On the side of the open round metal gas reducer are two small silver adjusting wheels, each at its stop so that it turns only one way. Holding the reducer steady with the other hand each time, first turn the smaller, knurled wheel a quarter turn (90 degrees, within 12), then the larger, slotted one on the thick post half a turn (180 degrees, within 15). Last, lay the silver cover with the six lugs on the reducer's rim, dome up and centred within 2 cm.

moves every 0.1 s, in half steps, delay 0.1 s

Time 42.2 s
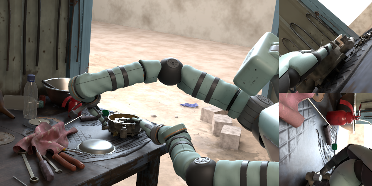C514 R477620631558579521467500594008t512525604i513553605m506536562e530570623 L507630623458576550550565443019t558426573i526398596m504391602e549611515

Li500509505
hold
Li499509504
L500506500
hold
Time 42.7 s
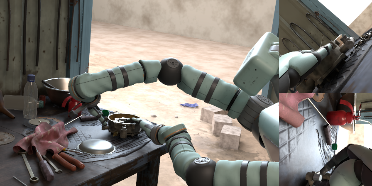C514 R477620631558579521467500594008t512525604i513554605m506536562e530570623 L507630623458576550550565443019t558426573i526398596m504391602e549611515

hold
hold
hold
hold
hold
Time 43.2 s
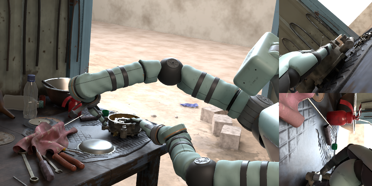C514 R477620631558579521467500594008t512525604i513554605m506536562e530570623 L507630623458576550550565443019t558426573i526398596m504391602e549611515

hold
hold
hold
hold
hold
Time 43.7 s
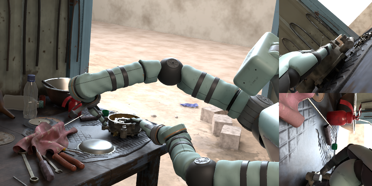C514 R477621631558579521467500594008t512525604i513554605m506536562e530570623 L507630623458576550550565443019t558426573i526398596m504391602e549611515

hold
hold
hold
hold
hold
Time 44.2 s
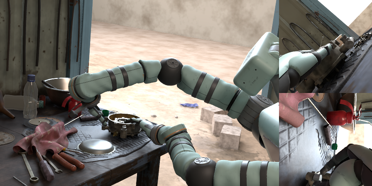C514 R477621631558579521467500594008t512525604i513554605m506536562e530570623 L507630623458576550550565443019t558426573i526397596m504391602e549611515

hold
hold
hold
Ri499501499
hold
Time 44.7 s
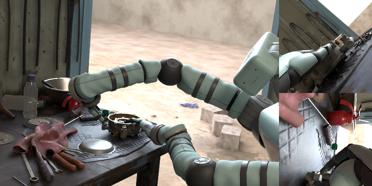C514 R477621631558579521467500594008t512525604i513554605m506536562e530570623 L507630623458576550550565443019t558426573i526397596m504391602e549611515

hold
hold
hold
Ri499501501
hold
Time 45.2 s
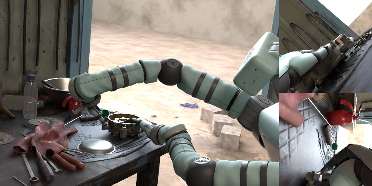C514 R478621631558579521467500594008t513525604i513554605m506536562e530570623 L507630623458576550550565443019t558426573i526397596m504391602e549611515

hold
hold
Li499510505
Ri500501500
hold
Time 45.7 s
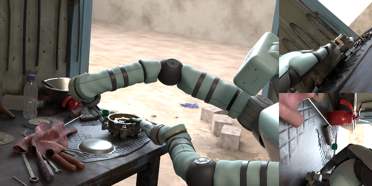C514 R477621631558579521467500594008t513525604i513554605m506536562e530570623 L507630623458576550550565443019t558426573i526397596m504391602e549611515

hold
hold
hold
hold
hold
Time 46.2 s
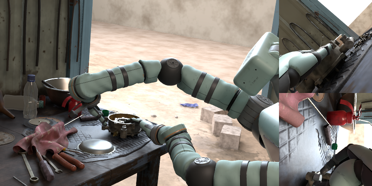C514 R478621631558579521467500594008t513525604i513554605m506536562e530570623 L507630623458576550550565443019t558426573i526397596m504391602e549611515

Ri499500501
Li500511505
hold
hold
hold
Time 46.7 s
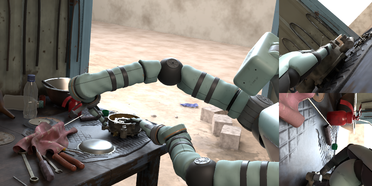C514 R477621631558579521467500594008t513525604i513553606m506536562e530570623 L507630623458576550550565443019t558426573i526398596m504391602e549611515

hold
Ri500501499
hold
hold
Li499510505
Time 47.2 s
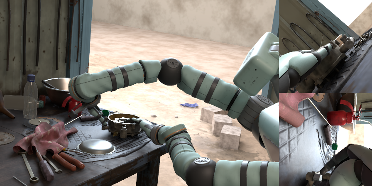C514 R478621631558579521467500594008t513525604i513553605m506536562e530570623 L507630623458576550550565443019t558426573i526398596m504391602e549611515

hold
hold
Li499511505
hold
hold
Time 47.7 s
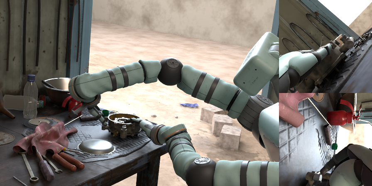C514 R478621631558579521467500594008t513525604i513553605m506536562e530570623 L507630623458576550550565443019t558426573i526397596m504391602e549611515

hold
hold
hold
hold
Ri499501501
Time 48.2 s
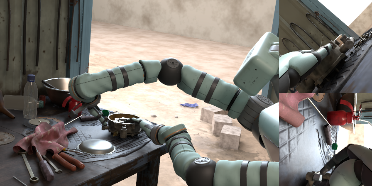C514 R478621631558579521467500594008t513525604i513553605m506536562e530570623 L507630623458576550550565443019t558426573i526398596m504391602e549611515

hold
hold
hold
hold
hold
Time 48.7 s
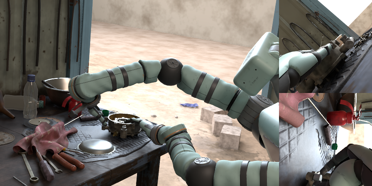C514 R478621631558579521467500594008t513525604i513553606m506536562e530570623 L507630623458576550550565443019t558426573i526398596m504391602e549611515

hold
hold
hold
Ri500501499
hold
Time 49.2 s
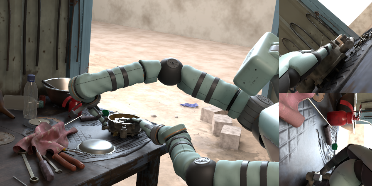C514 R478621631558579521467500594008t513525604i513553606m506536562e530570623 L507630623458576550550565443019t558426573i526398596m504391602e549611515

hold
hold
Li499510505
hold
Ri499501501
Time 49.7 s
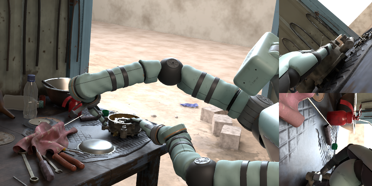C514 R478621631558579521467500594008t513525604i513554605m506536562e530570623 L507630623458576550550565443019t558426573i526398596m504391602e549611515

hold
hold
hold
Li499511505
hold
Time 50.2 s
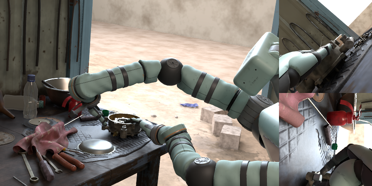C514 R478621631558579521467500594008t513525604i513554606m506536562e530570623 L507630623458576550550565443019t558426573i526397596m504391602e549611515

hold
hold
hold
hold
Ri500501500
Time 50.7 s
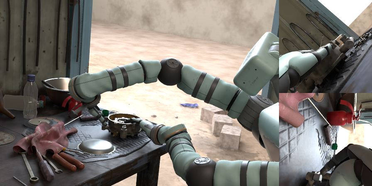C514 R478621631558579521467500594008t513525604i513554606m506536562e530570623 L507630623458576550550565443019t558426573i526398596m504391602e549611515

hold
hold
hold
hold
hold
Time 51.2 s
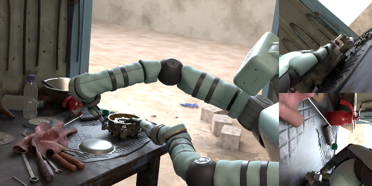C514 R478621631558579521467500594008t513525604i513554605m506536562e530570623 L507630623458576550550565443019t558426573i526398596m504391602e549611515

hold
hold
hold
Ri499501500
hold
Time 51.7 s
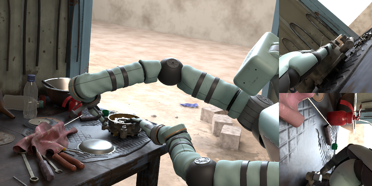C514 R478621631558579521467500594008t513525604i513554605m506536562e530570623 L507630623458576550550565443019t558426573i526398596m504391602e549611515

hold
hold
hold
hold
hold
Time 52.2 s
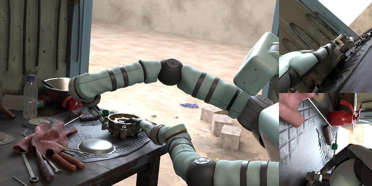C514 R478621631558579521467500594008t513525604i513554605m506536562e530570623 L507630623458576550550565443019t558426573i526398596m504391602e549611515

hold
hold
hold
hold
hold
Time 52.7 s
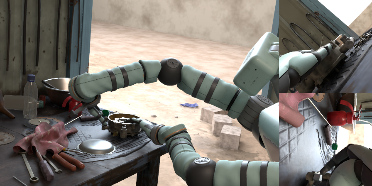C514 R478621631558579521467500594008t513525604i513554605m506536562e530570623 L507630623458576550550565443019t558426573i526398596m504391602e549611515

hold
hold
hold
hold
hold
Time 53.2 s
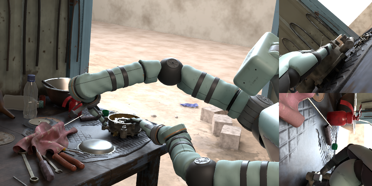C514 R478621631558579521467500594008t513525604i513554605m506536562e530570623 L507630623458576550550565443019t558426573i526398596m504391602e549611515

hold
hold
hold
Ri499500500
Ri499500500
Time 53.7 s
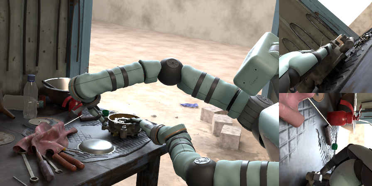C514 R478621631558579521467500594008t513525604i513554605m506536562e530570623 L507630623458576550550565443019t558426573i526398596m504391602e549611515

Ri499500500
Ri499500500
Ri499500500
Ri500501500
Ri500501500
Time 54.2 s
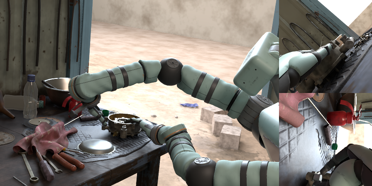C514 R478621631558579521467500594008t513525604i513554605m506536562e530570623 L507630623458576550550565443019t558426573i526398596m504391602e549611515

Ri500501500
Ri499500500
hold
hold
hold
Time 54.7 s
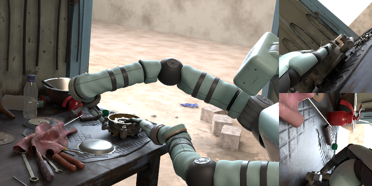C514 R478621631558579521467500594008t513525604i513554605m506536562e530570623 L507630623458576550550565443019t558426573i526398596m504391602e549611515

R505496496500498500500 L500508500494500496500
R508496494500496500500 L500510500491500495500
R507496497500494500500 L499512498491500495500
R504498498500494500500i500501500 L499514498491498495500
R504498500500496500500i500501500 L500514500490498493500i499514507
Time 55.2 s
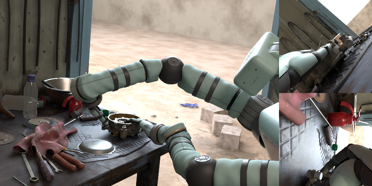C514 R478620630557579523464500593007t513525604i513553605m506536562e531569624 L507631623459577548551563442021t558426573i526395594m504390601e548610515

L500516500490500493500m500501501
L498516501491500495500i499516508m500502502
Ri499500500 Li499518509m500503502
L498514501i499519510m500504503
Li499520510m500505503
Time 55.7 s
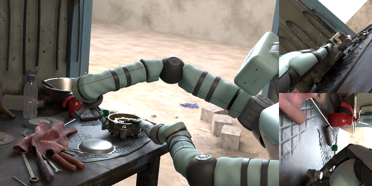C514 R479620630557579523462500593008t513525604i513554605m506536562e531569625 L508631622460579547552562441023t558426573i526393593m505388600e548609515

Li499522510m500505503
Li498523510m500506503
Li498523510m500506503
Li498524510m500506503
Li498525510m500506503
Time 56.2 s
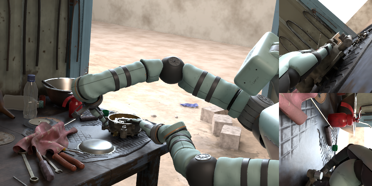C514 R478621630557579523462500593007t513525604i513553605m506536562e531569625 L508631622460579547552562441022t558426573i526394594m505389601e548609515

hold
Ri499501500 Li498526510m499506503
Li498526510
Ri499501501 Li497527510
Ri499502501 Li497528510m499506503
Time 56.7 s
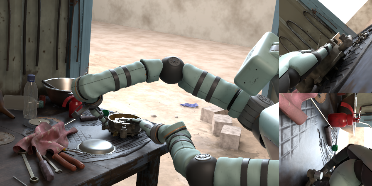C514 R478621630557579523462500593007t513525604i513553605m506536562e531569625 L508631622460579547552562441021t558426573i526395594m505390601e548609515

hold
Li497529510
hold
Li497530510
hold
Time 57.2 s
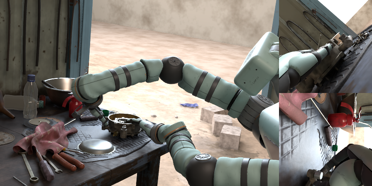C514 R478621630557579523462500593007t513525604i513553606m506536562e531569625 L508631622460578547552562441021t558426573i526395594m505391602e548609515

Ri499502500 Li497531510
hold
Li497532510
hold
Li497533510
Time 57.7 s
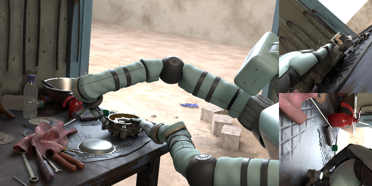C514 R478621630557579523462500593007t513525604i513553605m506536562e531569625 L508631623460578547552562441020t558426573i526395595m505391602e548609515

hold
hold
hold
hold
Ri499503500
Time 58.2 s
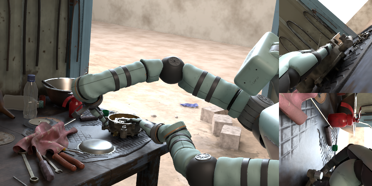C514 R478621630557579523462500593007t513525604i513553605m506536562e531569625 L508631623460578547552562441020t558426573i526396595m505391602e548609515

hold
hold
hold
hold
hold
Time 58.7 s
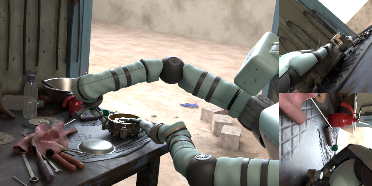C514 R479621630557579523462500593008t513525604i513554605m506536562e531569625 L508631623460578547552562441020t558426573i526396595m505391602e548609515

Lm499504502
hold
hold
hold
hold
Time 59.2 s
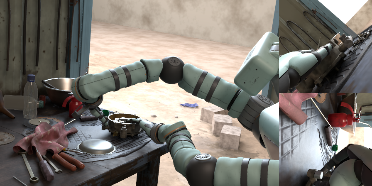C514 R479621630557579523462500593008t513525604i513554605m506536562e531569625 L508631623460578547552562441020t558426573i526396595m505391602e548609515

hold
Ri499502500
hold
hold
hold
